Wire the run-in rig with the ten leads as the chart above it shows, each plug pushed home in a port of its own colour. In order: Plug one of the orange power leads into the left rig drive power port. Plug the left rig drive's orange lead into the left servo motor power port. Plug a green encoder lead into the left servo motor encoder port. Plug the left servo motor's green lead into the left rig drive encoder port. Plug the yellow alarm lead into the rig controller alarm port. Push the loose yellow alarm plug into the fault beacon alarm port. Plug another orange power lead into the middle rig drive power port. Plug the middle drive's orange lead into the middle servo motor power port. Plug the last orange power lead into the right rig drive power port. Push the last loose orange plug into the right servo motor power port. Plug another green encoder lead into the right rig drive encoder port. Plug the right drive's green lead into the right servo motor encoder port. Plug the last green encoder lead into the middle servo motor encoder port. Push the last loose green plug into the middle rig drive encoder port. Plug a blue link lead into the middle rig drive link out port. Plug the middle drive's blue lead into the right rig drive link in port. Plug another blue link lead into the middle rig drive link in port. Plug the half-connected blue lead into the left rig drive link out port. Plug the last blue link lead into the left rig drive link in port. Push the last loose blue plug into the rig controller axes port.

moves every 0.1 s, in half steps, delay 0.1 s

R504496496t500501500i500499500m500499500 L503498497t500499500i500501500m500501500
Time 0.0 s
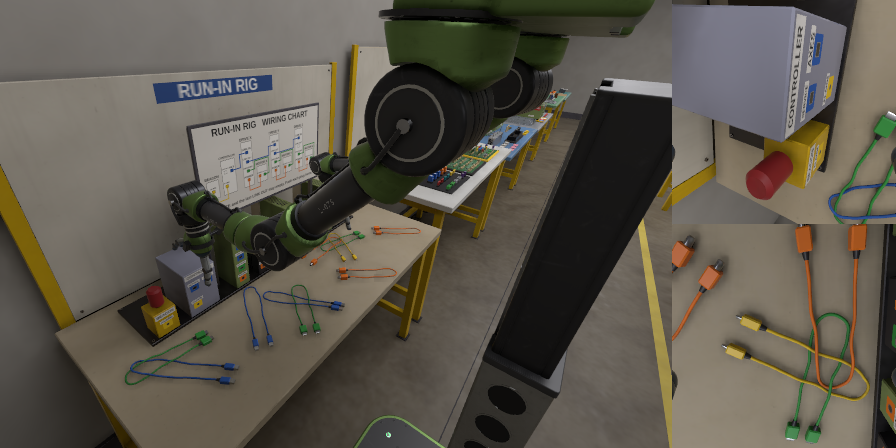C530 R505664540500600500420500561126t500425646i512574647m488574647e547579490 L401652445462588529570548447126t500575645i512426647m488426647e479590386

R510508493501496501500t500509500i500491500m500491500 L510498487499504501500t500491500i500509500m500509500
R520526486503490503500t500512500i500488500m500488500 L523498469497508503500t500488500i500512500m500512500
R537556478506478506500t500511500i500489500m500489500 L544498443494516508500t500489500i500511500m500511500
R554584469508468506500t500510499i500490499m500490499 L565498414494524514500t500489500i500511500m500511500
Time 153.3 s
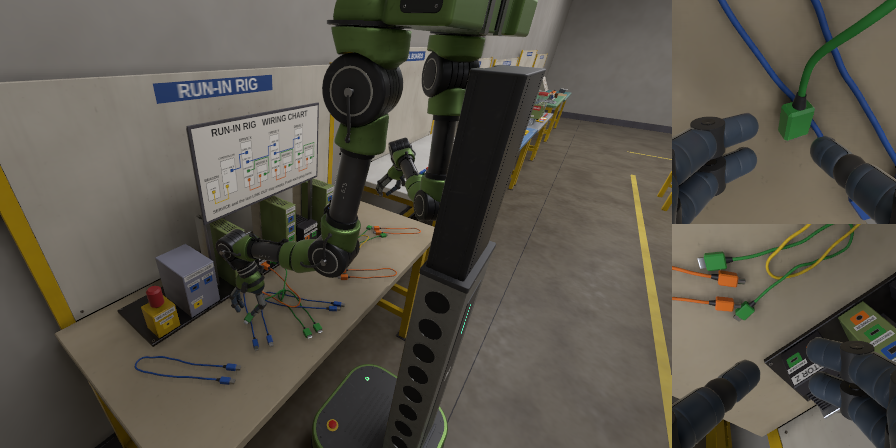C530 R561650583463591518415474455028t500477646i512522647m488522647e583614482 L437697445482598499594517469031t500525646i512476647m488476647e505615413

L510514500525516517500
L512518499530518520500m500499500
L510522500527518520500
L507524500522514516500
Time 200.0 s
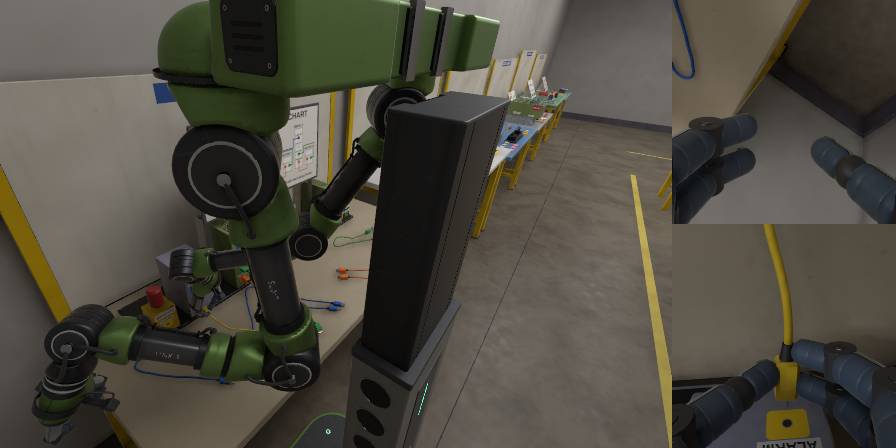C530 R405696443485599503446494416008t500489644i512513647m488514647e488617434 L383665342471591530481526405032t500525645i512476646m488476646e486629350

R489496515488488501500
R488498514491492502500
R488498511
R488498511
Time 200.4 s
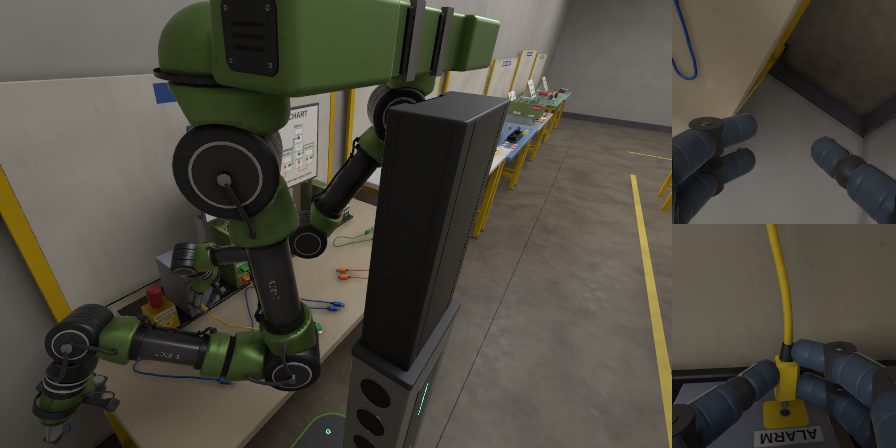C530 R403696445484599496451489414008t500489644i512513647m488514647e487617435 L383665342471591530481526405032t500525645i512476646m488476646e486629350

R488498511
R488498511
R488498511
Rt500512495i500489496m500489496
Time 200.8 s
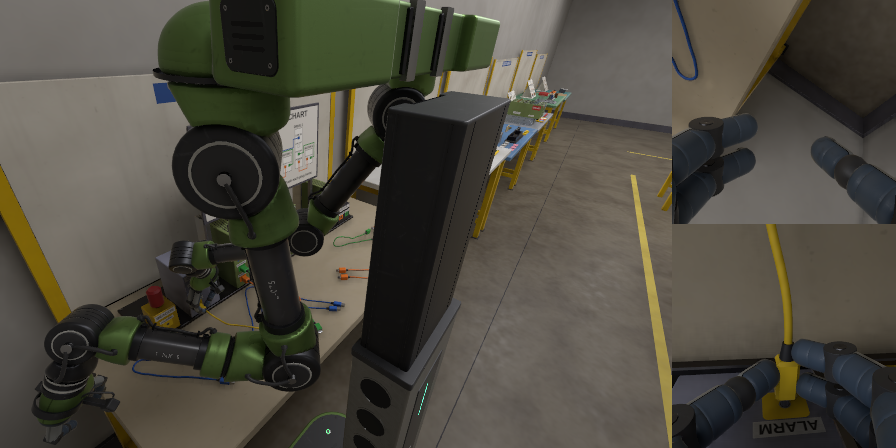C530 R401696446485599496451489414008t500489644i512513647m488514647e485615436 L383665342471591530481526405032t500525645i512476646m488476646e486629350

Rt500513494i500488495m500487495
Rt500515493i500487494m500486494
hold
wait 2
R495494506
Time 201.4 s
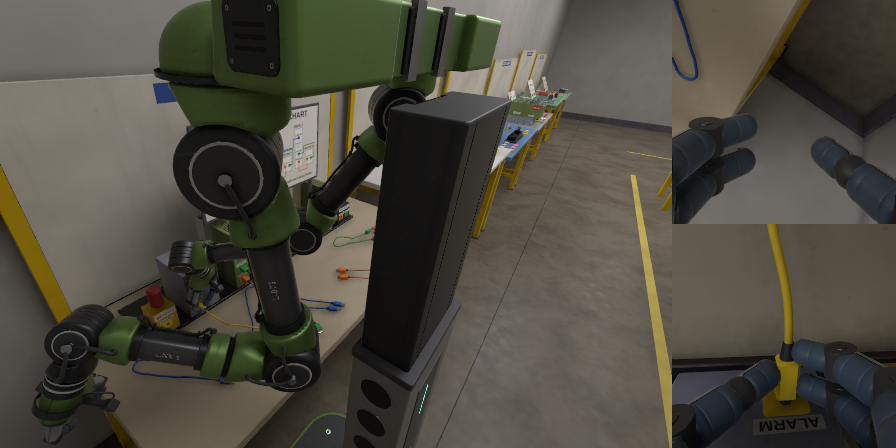C530 R401696447485599496451489414007t500489644i512513646m488514647e484615436 L383665342471591530481526405032t500525645i512476646m488476646e486629350

R490494510
R485494513
R482496516
R480496517
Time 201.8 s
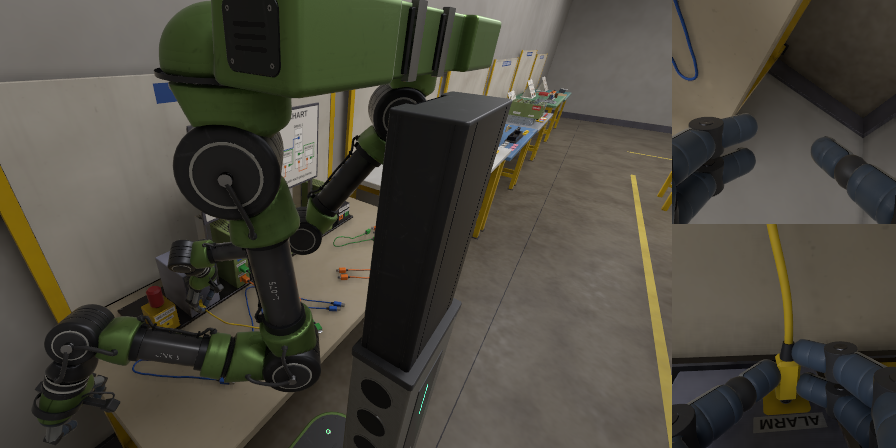C530 R401696447485599495451489414007t500490644i512513646m488514647e483614436 L383665342471591531481526405032t500525645i512476646m488476646e486629350

R483498515
R485496511
R492496506
R498496501
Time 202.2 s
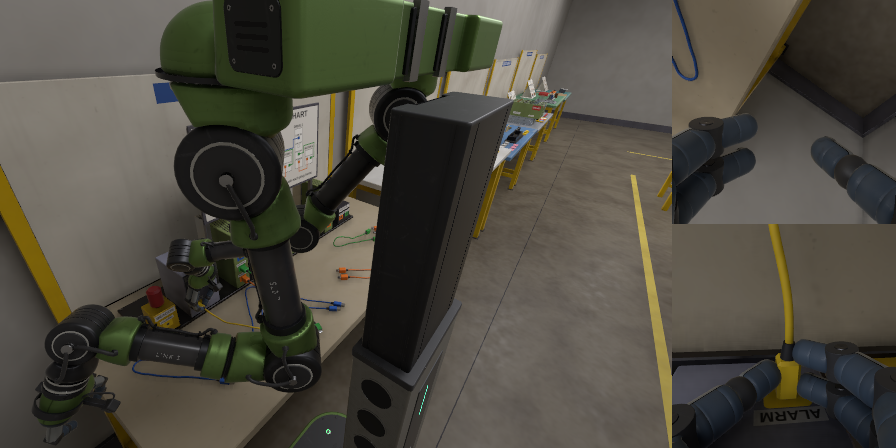C530 R400696448485599495451489413007t500490644i512513646m488514647e482613437 L383665341471591531481526405032t500525645i512476646m488476646e486629350

R503496498
R505496496
R505496496
R506496498
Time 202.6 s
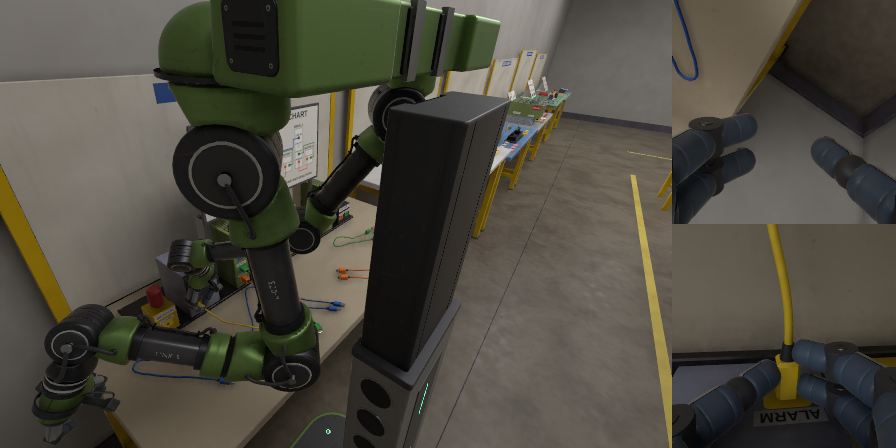C530 R400696448485599496451489414007t500490644i512513646m488514647e484615436 L382665342471591530481526405032t500525645i512476646m488476646e486629350

hold
hold
hold
R503498500i500487495
R501496502t500508496i500491497m500490496
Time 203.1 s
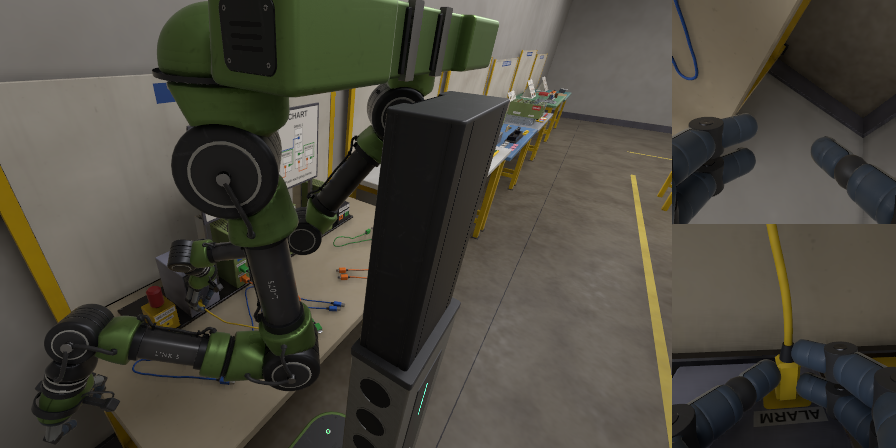C530 R400696448484599496451489414007t500489644i512513646m488514647e484615436 L383665342471591530481526405032t500525645i512476646m488476646e486629350

Rt500498499i500500499m500499498
R501496502t500491501i500505500m500505499
Rt500491502i500507501m500506500
R501498502t500492502i500507501
Rt500497501i500503501
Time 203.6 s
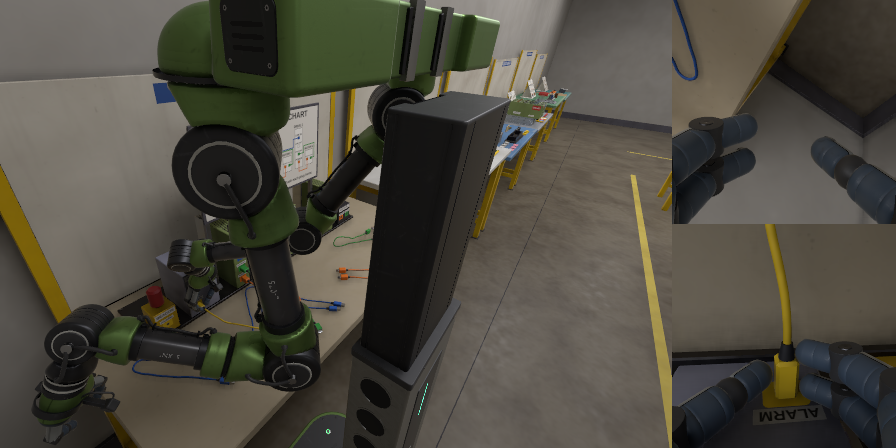C530 R400695448484599496451489414020t500481645i512518646m488518646e484615436 L383665342471591530481526405032t500525645i512476646m488476646e486629350

Rm500501500
R502496499 L502500503t500496500i500503500m500503500
R510484493 L510502520i500504500m500504500
R520470490 L518506541499498498500
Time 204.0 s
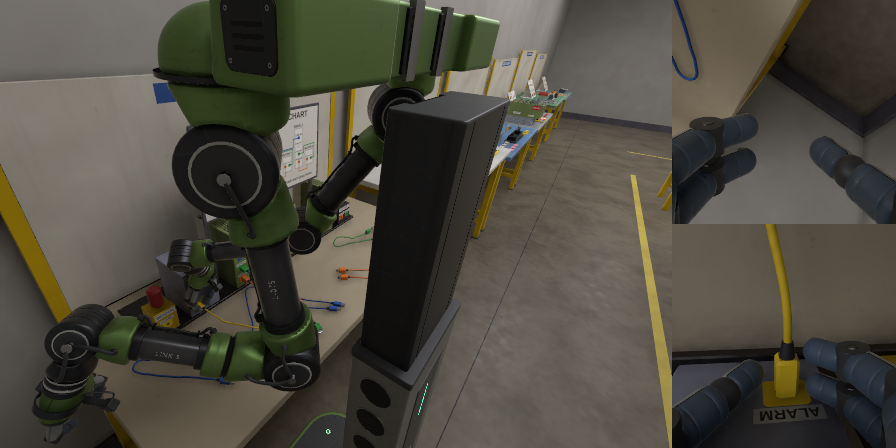C530 R400695447484599496451489414024t500479646i512520647m488520647e484615436 L383666342471591530481526405027t500522645i512478646m488478646e486629350

R542456489 L531512576498496497500t500498499i500501500m500501500
R562450497m500499500 L543518605495496494500t500492498i500505499m500505499
R588450525501504502500 L550522632494494492500t500498499i500501500m500501500
R607454558501508502500 L557526645493494490500t500493498i500506499m500506499
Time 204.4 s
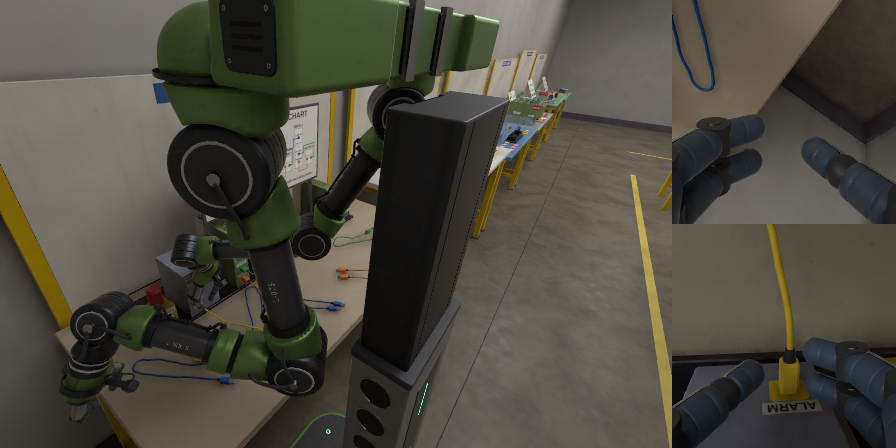C530 R408688447484599496451489414023t500479646i512520647m488519646e494621436 L388668356473592528484524404018t500517644i512481646m488481646e490628346

R620458586501514504500 L560532649496494491500t500504502i500499501m500499501
R625460599502518506500 L565536649500494493500t500504502
R627460605503520508500 L572542646506494495500
R628460607503520508500 L579546638512494499500
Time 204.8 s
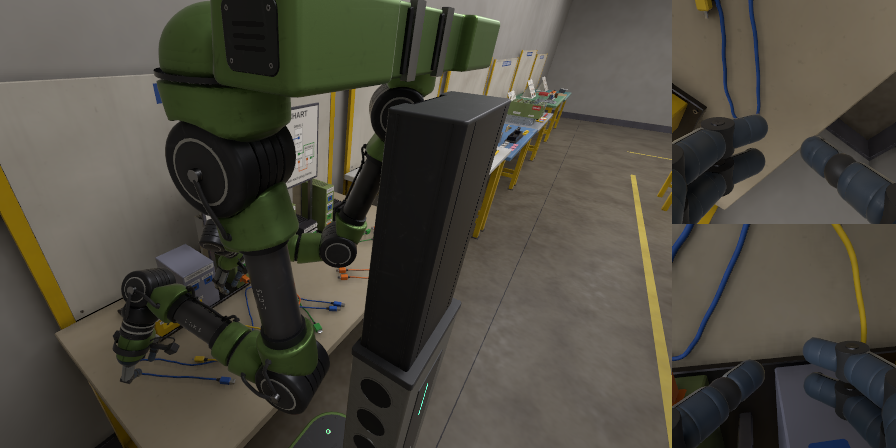C530 R426682461480598498444487418023t500479646i512520647m488519646e513628439 L397674379475594525488523403022t500520646i512481646m488481647e487628339

R627460605503520508500 L584548627514496499500
R624462605503522508500 L581546617514496499500
R610464605503522508500 L568538596
R593470606503522508500 L552528574508496497500
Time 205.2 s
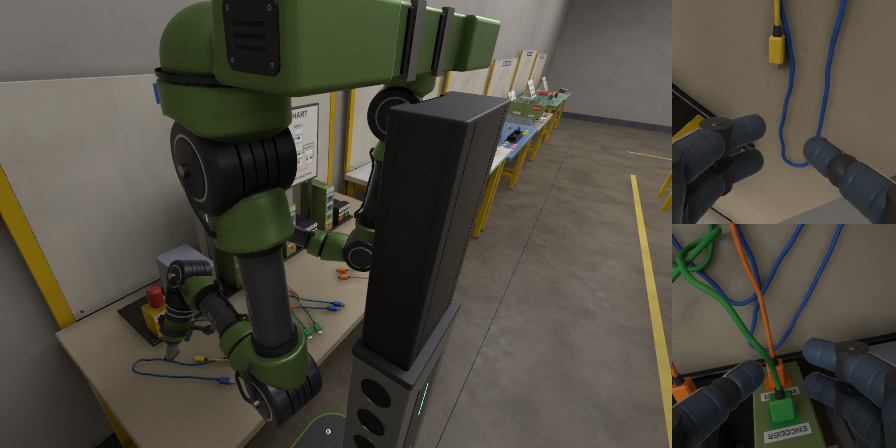C530 R445676477476597502436485425023t500479646i512520647m488519646e529630439 L409681398474592530491529405022t500520646i512481647m488481647e483628334

R574480594503520508500 L532518546
R566490580505520506500
R585490572505520506500
R611486570503520508500
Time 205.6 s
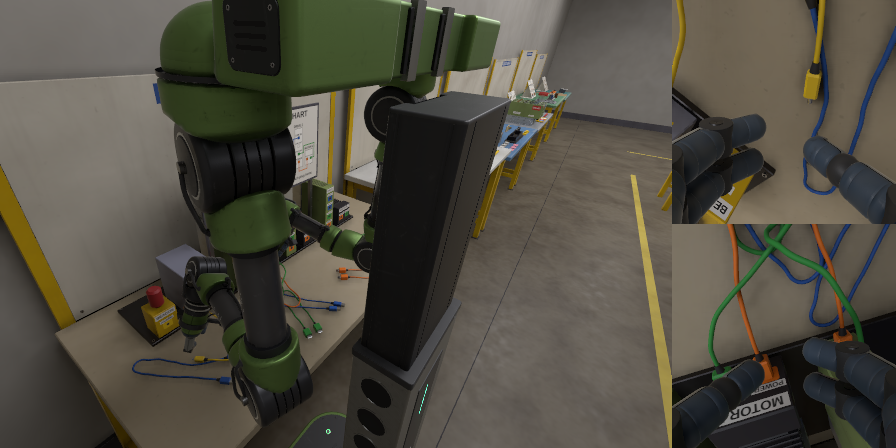C530 R456673492472596506429484432023t500479646i512520647m488519646e535630438 L413683404475592531493530405022t500520646i512481647m488481647e480629335

R637482571504520509500
R648480573504522509500
R649480571504522509500
R648480573504520509500
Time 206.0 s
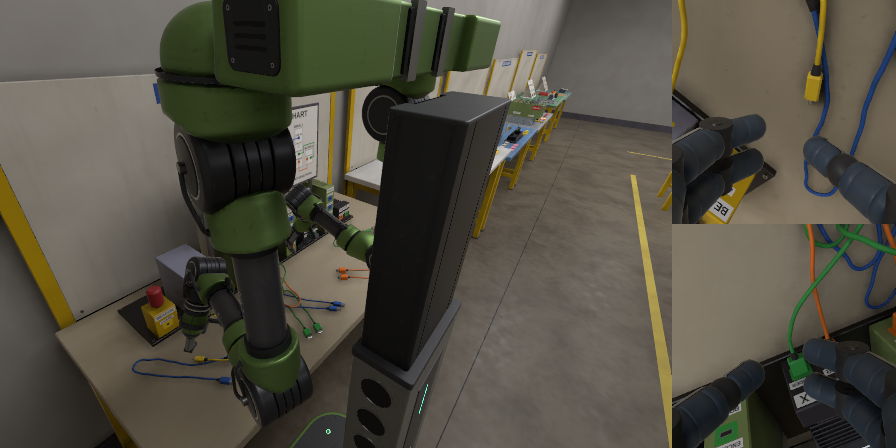C530 R477670503468594510423480440023t500479646i512520647m488519646e544630430 L413683404475592532492531405022t500520646i512481647m488481647e481629335

R648480573504520509500
R648480573504520509500
R643482569503520508500
R635482565503518508500
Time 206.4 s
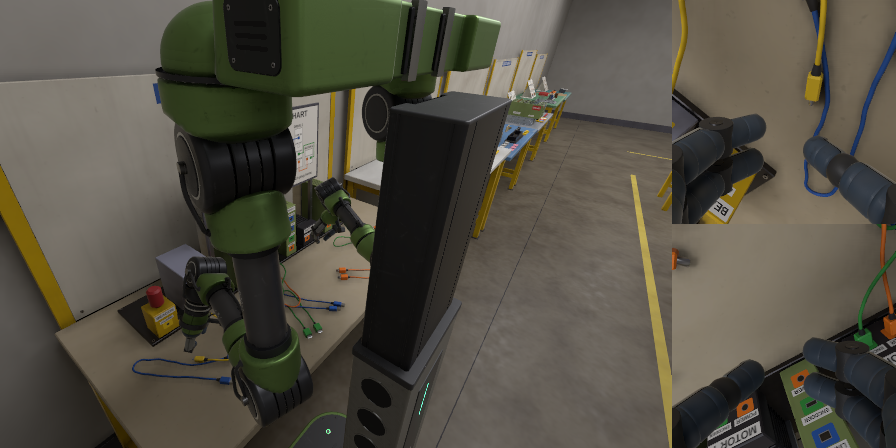C530 R500667515464592515418476448023t500479646i512520647m488519646e543629422 L413683404475592532492531405022t500520646i512481647m488481647e480629335

R611486553502516506500
R585488542502512506500
R553492525
hold
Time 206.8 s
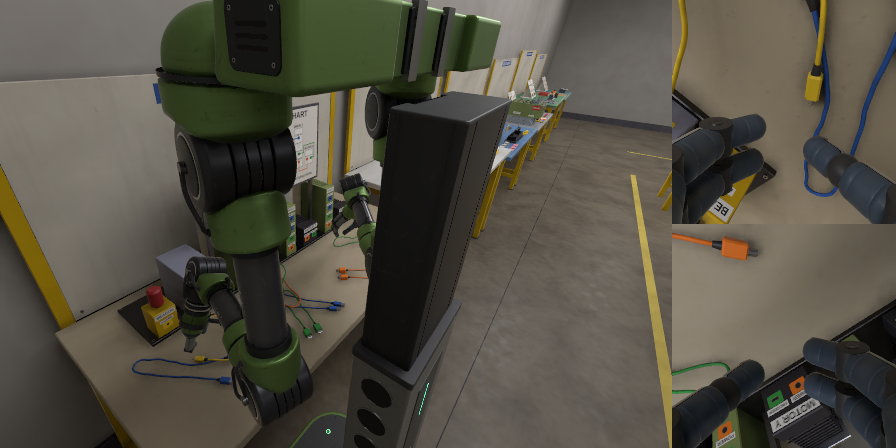C530 R515666522462591518415473454023t500479646i512520647m488519646e539629422 L413683404475592532492531405022t500520646i512481647m488481647e480629335

hold
hold
hold
hold
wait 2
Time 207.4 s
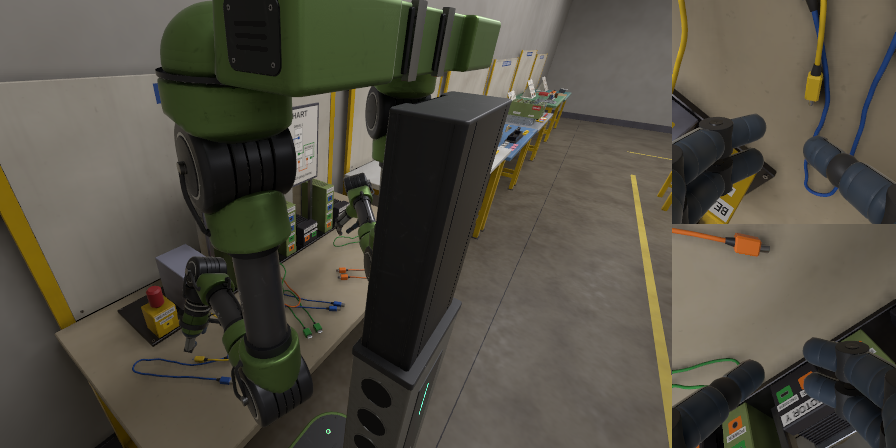C530 R516665523462591518415474454023t500479646i512520647m488519646e539629422 L413683404475592531492531405022t500520646i512481647m488481647e480629335

R499500498
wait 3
L502498499
R500488497e500490500 L502488499e502490499
R502472499e500474500 L502472499e502472499
R502452499e500456500 L502452499e502456499
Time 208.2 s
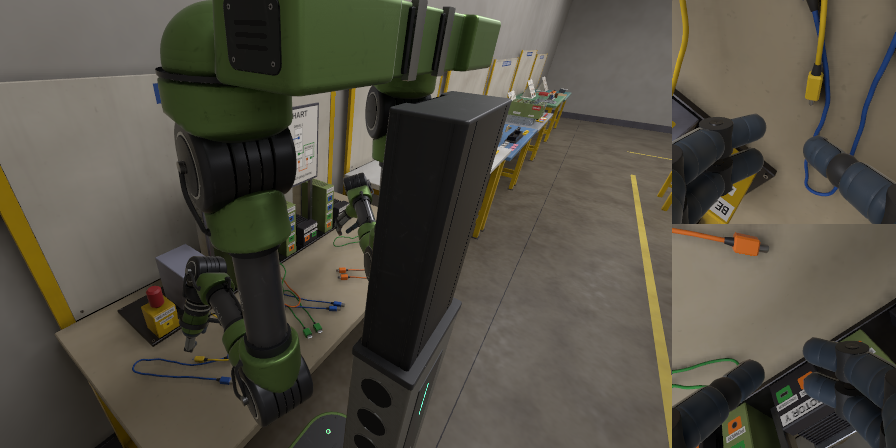C530 R516664523462591518415474454023t500479646i512520647m488519646e539628422 L413682404475592532492531405022t500520646i512481647m488481647e480628335

R502438499e501446502 L500438497e502446499
R502432499e500442503 L500432497e502442499
R500436497e500442500 L500436497e502442499
R502448499e500442497 L502448499e502442499
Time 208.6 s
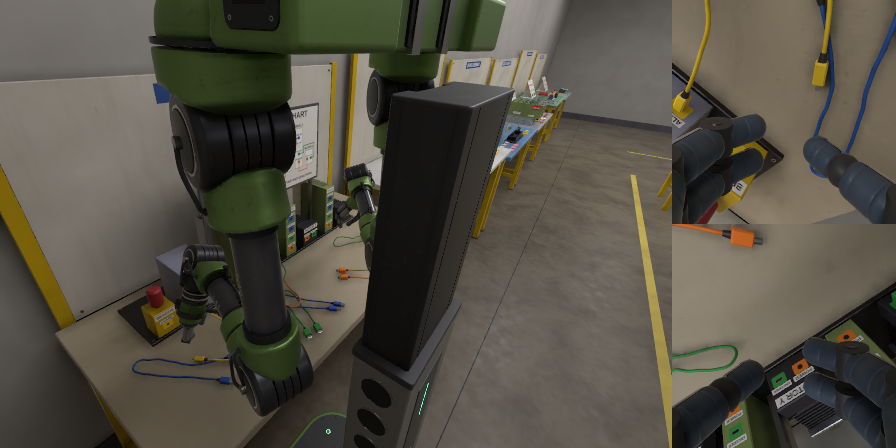C530 R516654523462591518415474454023t500479646i512520647m488519646e539619422 L413672404475592532492531405022t500520646i512481647m488481647e481619335

Re500458497 Le502458499
R502484499
hold
hold
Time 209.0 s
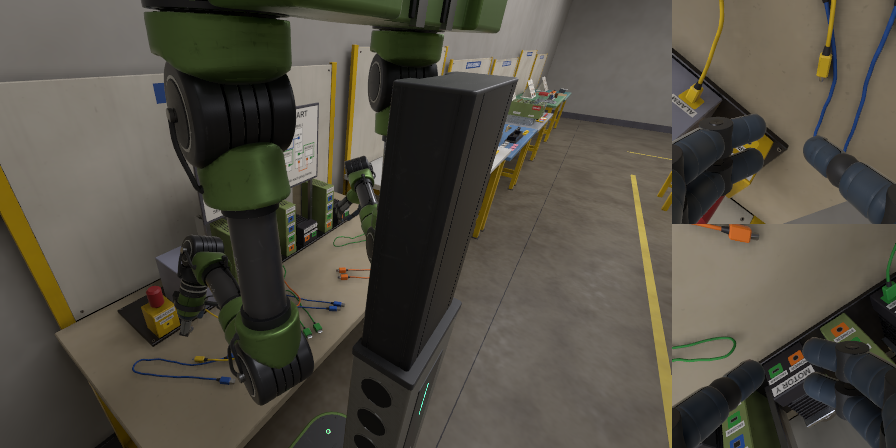C530 R516651523462591518415474454023t500479646i512520647m488519646e539614422 L413668404475592531492531405022t500520646i512481647m488481647e481614335

hold
hold
L502520499498500504500
L502544499496500508500
L502582499490500510500
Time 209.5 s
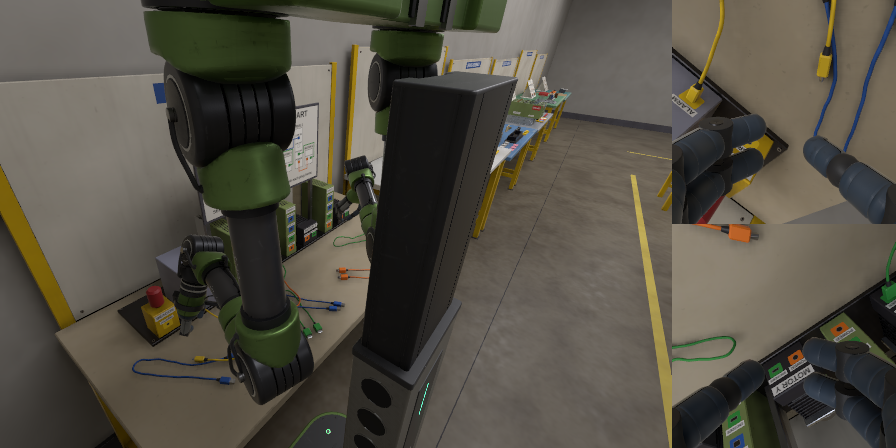C530 R516650523462591518415474454023t500479646i512520647m488519646e539614422 L413669404474592531492530405022t500520646i512481647m488481647e480614334

L500608500484500509500
L498614501468500494500
L497604502455500476500
L495584504455500469500
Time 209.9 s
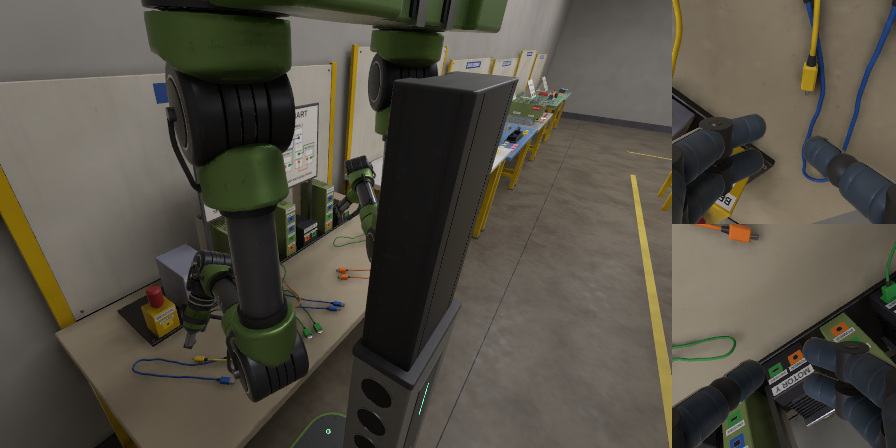C530 R516650522462591518415474454023t500479646i512520647m488519646e539614422 L413685404473594521492520402023t500520646i512481647m488481647e475615341

L497566502463498470500
L498542501476498481500
hold
R502498496
